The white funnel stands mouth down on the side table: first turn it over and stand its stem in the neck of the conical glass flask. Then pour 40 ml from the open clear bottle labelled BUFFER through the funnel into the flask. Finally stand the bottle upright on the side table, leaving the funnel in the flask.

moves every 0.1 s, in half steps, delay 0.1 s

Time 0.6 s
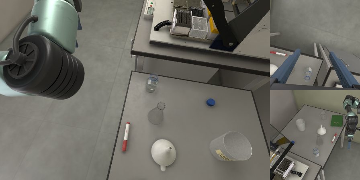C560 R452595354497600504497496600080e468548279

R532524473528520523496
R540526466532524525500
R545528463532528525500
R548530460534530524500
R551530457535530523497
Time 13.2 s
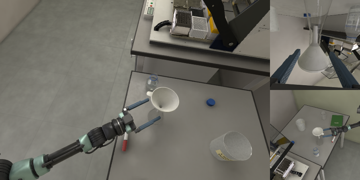C560 R525642303588500547453496588080e403626241

R473506510540500520500
R484508519551500525500
R492510529556500529500
R495510534560502531500
R498510534562502532500e500520526
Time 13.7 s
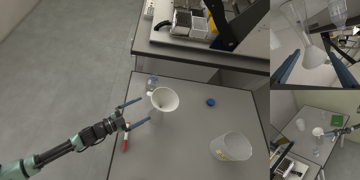C560 R518645306589499546459452578080e397627241

R498510534562502532500e504516521
R498512534562502532500e500518523
R495512534561502530500e498518527
R495512534561500530500e500516526
R497512533562500532500e502514522
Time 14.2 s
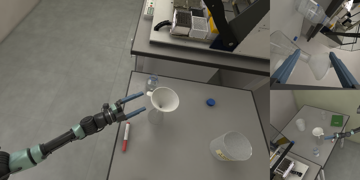C560 R517648316590499544483407534080e397633249

R498514534562500532500
R498516534561502530500
R497516533563502529500
R495518534563502529500
R496520535563502529500
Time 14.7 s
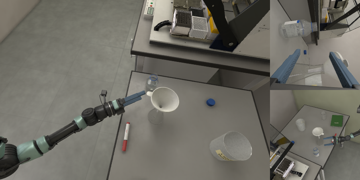C560 R516651324590500543509402480080e399636255

R498518534563500529500
R497518533563500529500
R497518533563502529500
R498518534563502529500
R498518534562502527500
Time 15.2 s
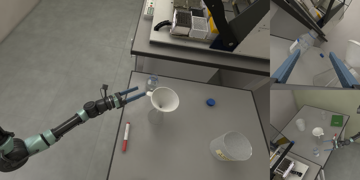C560 R515657335591499541533443425080e403639260

R501518532556502526500
R508518528547502523500
R513516525536500516500
R513512520525500510500
R513508513514500508500
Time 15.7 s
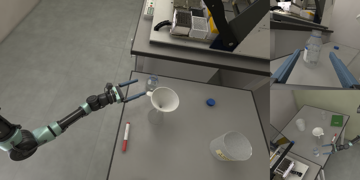C560 R517661343592500539539493408080e406641268

R511504507
R507502503
hold
hold
hold
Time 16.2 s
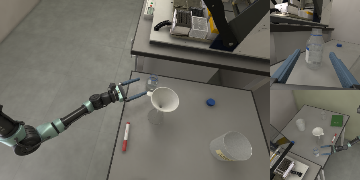C560 R519663345592500539539500408080e407642272

R509502504
R522504510
R535506514
R541508517
R542510518
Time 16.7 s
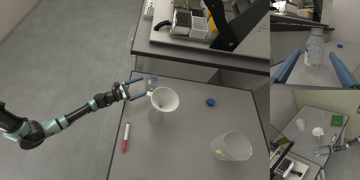C560 R525664348592500539539500408080e409643277

R539510518
R538506516
R535502514
R526500512
R519498507
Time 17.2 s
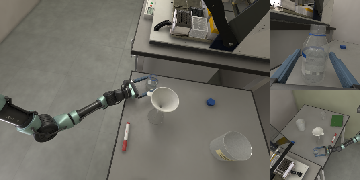C560 R535665352592500539539500408080e420641283

R510498505
R504500502
hold
R500500500500500500481
hold
hold
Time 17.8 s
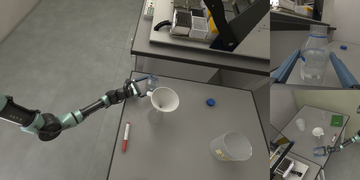C560 R537665353592500539539500408080e424640283

hold
R500500500500500500495
hold
hold
R501492502
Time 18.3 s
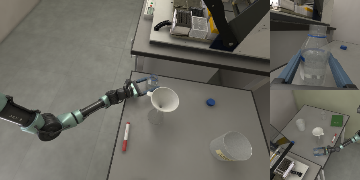C560 R537665353592500539539500408064e424640283

R501480502
R500460500
R499444498
R499450498
R500464500
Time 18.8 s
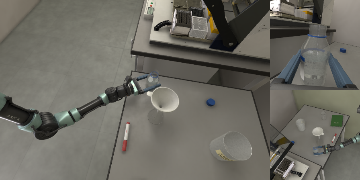C560 R537658353592501539539500408064e418642286

R501478502
hold
hold
hold
R499494498503500501500
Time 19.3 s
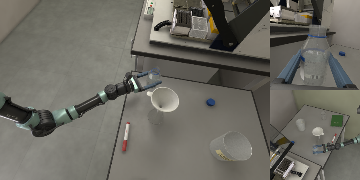C560 R537653353592500539539500408064e416643288

R499488498506502501500
R499478498509504504500
R500470500512506504500
R499460498518508506500
R498452497523510507500
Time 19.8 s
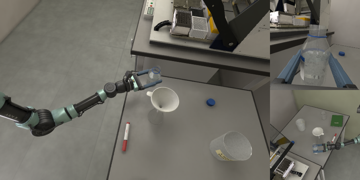C560 R537649353593500537537506407064e415643288

R498448497527510509500
R499444498530510510500
R498446497530510510500
R499450494529510508500
R500456486530510507500
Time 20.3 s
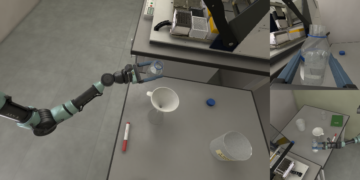C560 R537634352596500528526534409064e417642288

R502462480532510506500
R503470475531510504500
R504476469529508505500
R504482465529506505500
R504488465529506505500
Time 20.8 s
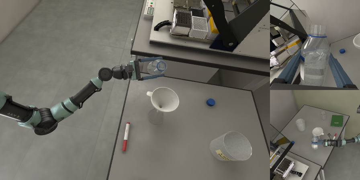C560 R538626347598499519516558420064e417642289

R504492469526506505500
R504494472526504505500
R502496477525502503500
R503498479524502504500
R503498482524502504500
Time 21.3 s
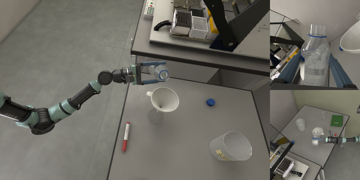C560 R539623338599500515509579439064e414643290

R501498483523500502500
R502498485521500503500
R502496485518500503500
R502496487515500502500
R501498490513500502500
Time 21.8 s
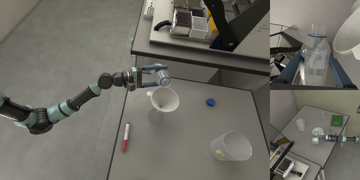C560 R539623333599500514506590457064e413644290

R500498493507500500500
R500500496506500501500
hold
R500498500
hold
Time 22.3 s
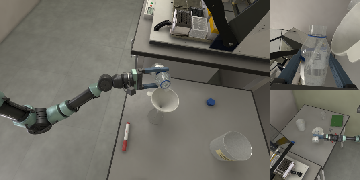C560 R540623332599500514505593464064e412644290

hold
hold
hold
hold
hold
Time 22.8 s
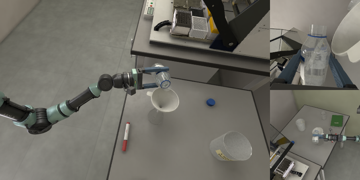C560 R540623332599500514505593464064e412644290

hold
hold
hold
hold
hold
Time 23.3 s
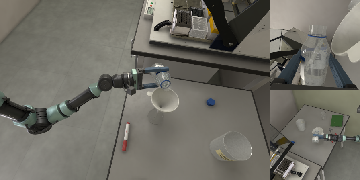C560 R540623332599500514505593464064e412644290

R501498497507500500500
R500496496513500502500
R500494496515500502500
R501494494515500502500
R501494494515500502500
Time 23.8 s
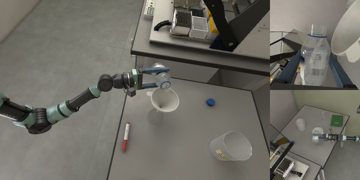C560 R540622331599500514504596471064e412644290

R501494494513500502500
R501496497510500501500
R499498498507500500500
hold
hold
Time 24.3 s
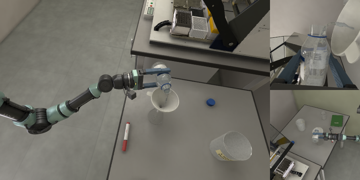C560 R540621330599500514503598482064e412644290

hold
R500498500503500501500
hold
hold
hold
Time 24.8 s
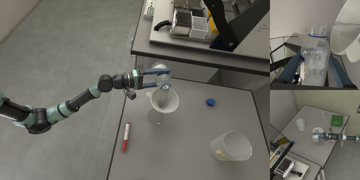C560 R540621330599500514502599483064e412644290

hold
hold
R500498500503500501500
hold
hold
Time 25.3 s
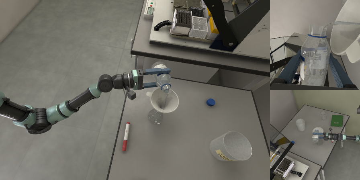C560 R540621330599500514502599483064e412644290

hold
R500500500502500499500
hold
R499498498503500501500
R499498498
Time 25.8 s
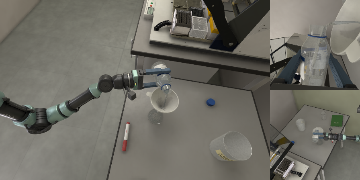C560 R540621330599500514502599485064e412644290

hold
hold
hold
R500500500494500499500
R499502503487500498500
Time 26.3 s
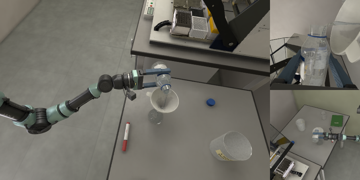C560 R540621330599500514502599486064e412644290

R499504506482500497500
R499504506479500497500
R499504506482500497500
R499502506485500498500
hold
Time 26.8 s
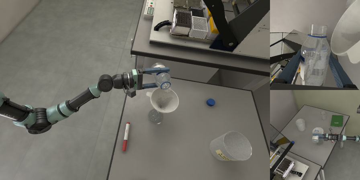C560 R540622331599500514504596471064e412644290

hold
hold
hold
hold
hold
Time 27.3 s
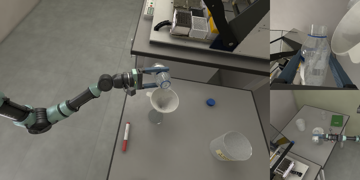C560 R540622331599500514505594467064e412644290

hold
R500500500
hold
hold
hold
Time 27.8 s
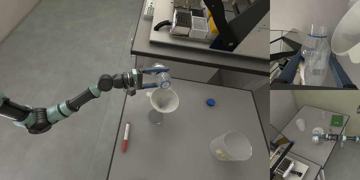C560 R540622331599500514505594467064e412644290

hold
hold
hold
hold
R499498503497500499500
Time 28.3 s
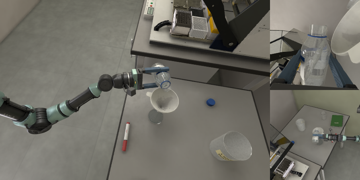C560 R540622331599500514505594467064e412644290

R499500506492500498500
R497500511487500498500
R496500517482500497500
R498500523476500496500
R497500525474500495500
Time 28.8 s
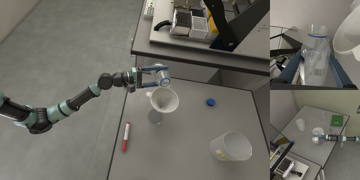C560 R539622333599500514506591460064e412644290

R496500524472500496500e515498493
R496502524469500496500
R498508520466500495500
R498512520466498495500
R498516515466498495500
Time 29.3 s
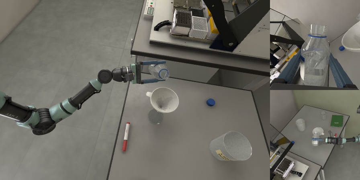C560 R539623340599500514509576436064e416643289

R498520515466500495500
R500528514466500495500
R500534514466500495500
R498542515466500495500
R498548515466500495500
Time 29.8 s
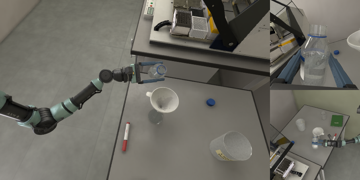C560 R538631345599500514513547413064e416643290

R500554514465500496500
R501556516466500495500
R499560517468500494500e517494497
R499562517469500496500
R500562512475500497500
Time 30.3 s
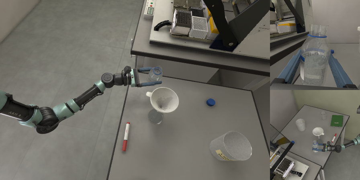C560 R538646349599500514514516402064e418642290

R499560510483500499500
R499552506490500499500
R499544503
R500532500498500501500
R500522500
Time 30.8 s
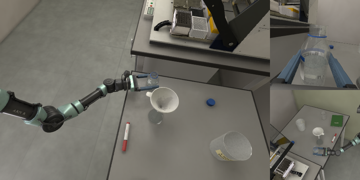C560 R538662352599500514514501401064e424640291

R500514500
R500506500
hold
hold
R500500500500500500516
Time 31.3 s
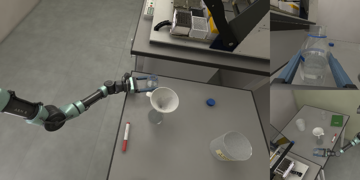C560 R538665352599500514514500401064e425640292

hold
hold
hold
R499500498
R492500498
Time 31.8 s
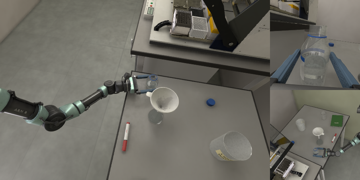C560 R538665352599500514514500401080e425640292

R479498497
R461498494
R445496492
R431486491
R425472493
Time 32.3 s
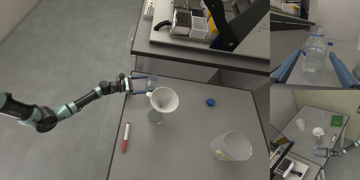C560 R530665350599501514514500401080e413643292

R426458492501500497500
R427452489
R433452490500500500500
R443452491
R460462492
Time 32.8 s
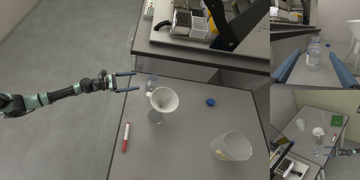C560 R511655348599500515515500401080e379642306

R476476496
R490490499
hold
hold
hold
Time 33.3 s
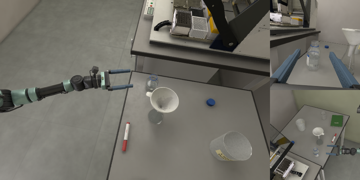C560 R503648346599500515515500401080e371638309

hold
hold
hold
hold
hold
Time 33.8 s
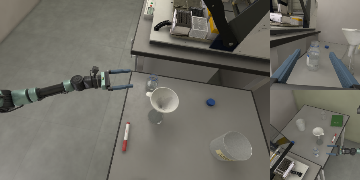C560 R503648347599500514514500401080e371638308

hold
hold
hold
hold
hold
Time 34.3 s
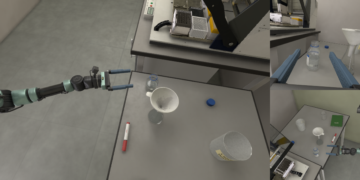C560 R503648347599500514514500401080e371638308

hold
hold
hold
hold
hold
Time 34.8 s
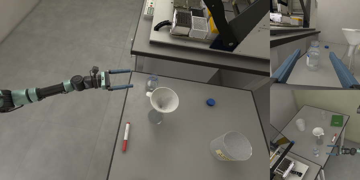C560 R503648347599500514514500401080e371638308

done
